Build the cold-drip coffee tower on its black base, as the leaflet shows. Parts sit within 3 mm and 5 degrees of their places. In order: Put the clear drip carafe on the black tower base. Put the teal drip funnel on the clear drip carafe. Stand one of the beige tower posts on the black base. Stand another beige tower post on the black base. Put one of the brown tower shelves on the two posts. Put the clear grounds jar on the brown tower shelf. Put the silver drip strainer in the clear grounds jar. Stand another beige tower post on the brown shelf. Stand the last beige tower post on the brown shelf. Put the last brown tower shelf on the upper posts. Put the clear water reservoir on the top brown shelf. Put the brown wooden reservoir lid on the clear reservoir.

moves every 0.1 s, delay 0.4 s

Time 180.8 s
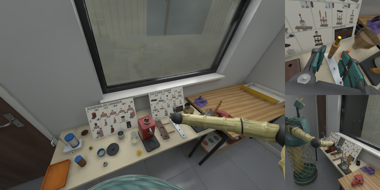C537 R578681402522571567595499469048e654593299

R502508509
R501504503
hold
R500500500
hold
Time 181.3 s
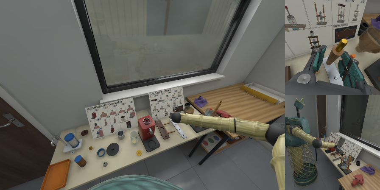C537 R581690411522571567595499469048e650597302

R500500500500500500463
hold
hold
hold
hold
hold
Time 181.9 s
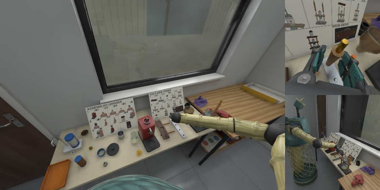C537 R581691411522571567595499469044e650597302

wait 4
R499490500
R501480500
R507472498
R514467495500501500500
R525466492500502500500e519482479
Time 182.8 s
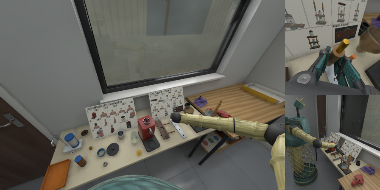C537 R581690411522571567595499469021e650597302

R534466490500502500500
R539467489500502500500
R539466488500503500500
R538467488500503500500
R538467488500503500500
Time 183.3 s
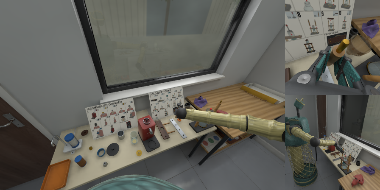C537 R589675408523571567595499467021e656589296

R539467488500503500500
R540469488500503500500
R538473489e513490470
R534478490499502500500e511494473
R529486492
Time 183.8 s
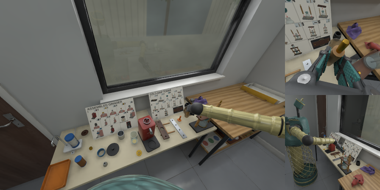C537 R611656402526570566593500463021e668578279

R522495494500502499500
R513502496
R505507498
R501506499
R500502500
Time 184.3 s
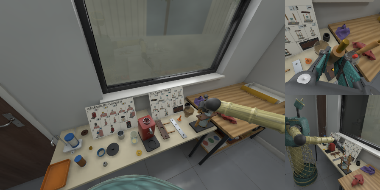C537 R629644396528571564591500460021e675572263

hold
hold
hold
hold
hold
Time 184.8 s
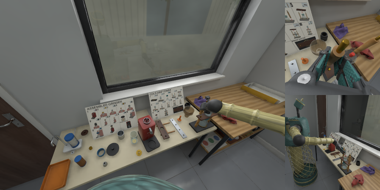C537 R632647396530571564591499459021e676572261

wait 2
R499499499
R499499496
R500500494
R500500494
R499500494
R499499495
R499499495
R500500494
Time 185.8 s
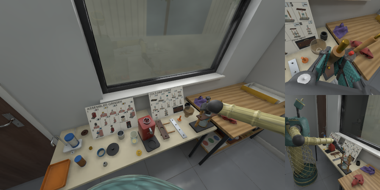C537 R632647394530571564591499459021e676572260

R500500494
R500501497
R499503499
R499505500
R499505500
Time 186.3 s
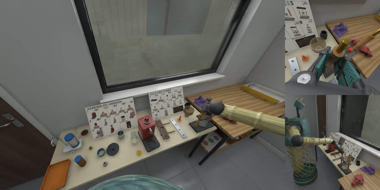C537 R632647390530571564591499459021e677573257

R499505500
R499505500
R499505500
R500505500
R500506500
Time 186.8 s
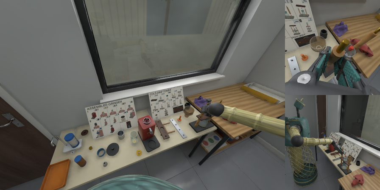C537 R632649390530571564591499459021e677573257

R499506500
R499505500
R499499500
hold
hold
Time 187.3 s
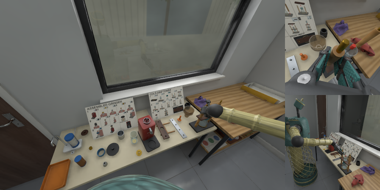C537 R632652390530571564591499459021e677575258

R500500500
hold
hold
R499500500500500500521
hold
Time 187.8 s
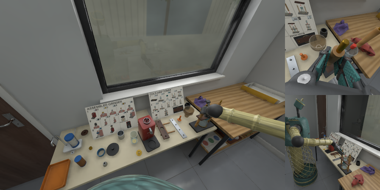C537 R632652390530571564591499459021e677575258

hold
R500499500
hold
hold
hold
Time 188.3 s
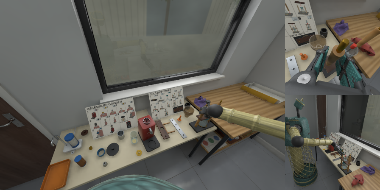C537 R632653390530571564591500459041e677575258

R496495492
R492489484
R489485476
R486484474
R480488477498498500500
R474495483495496501525
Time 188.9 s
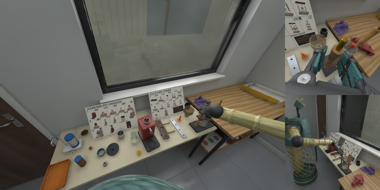C537 R631651388530571564591500459042e677574256

R464507492491493501500
R456516501488490501500e489496533
R451521505486489501500e485497542
R450522506486489501500e483496544
R450522505486488501500e480497545
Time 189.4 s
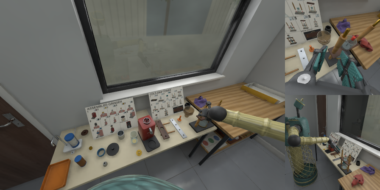C537 R618647377525575561593498464042e678571254

R450523505486488501500
R451522505486489501500
R451523505486488501500
R452524505486488502500
R453525505486489502500e469509543
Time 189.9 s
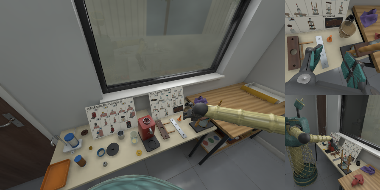C537 R592659380513589544599493486067e668569277

R454526504486489501500e467513542
R455528504486488501500e466517540
R458529504487488501500
R462530504488490501500
R471528503491492501500
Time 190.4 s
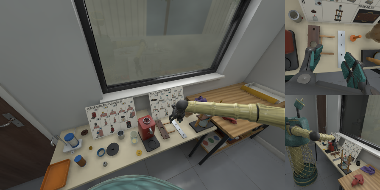C537 R566672382504598520599494510067e652571302

R481525502494495501500
R491519500497497501500
R497513499
R499506500
hold
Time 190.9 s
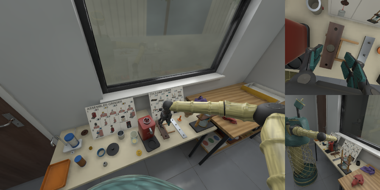C537 R549687384500600502596499526067e638580316

hold
hold
hold
hold
hold
R500508499
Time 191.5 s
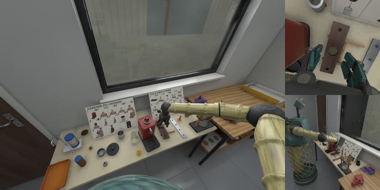C537 R548692384500600500596500528067e635584318

R501517499
R501522500
R501522501
R500518499
R500512499
R500505500
hold
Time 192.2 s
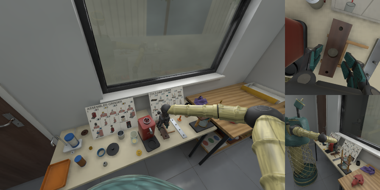C537 R548697384500600500596500528067e634587319

hold
R500499500500500500480
hold
hold
hold
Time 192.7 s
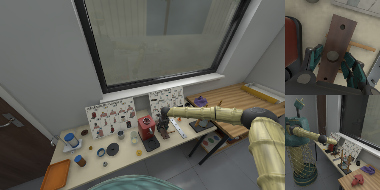C537 R548703384500600500596500528067e633590319

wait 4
R500490500
R503479501500501500500
R513468504500506500500
R523464505500511500500
R531462508500515500500
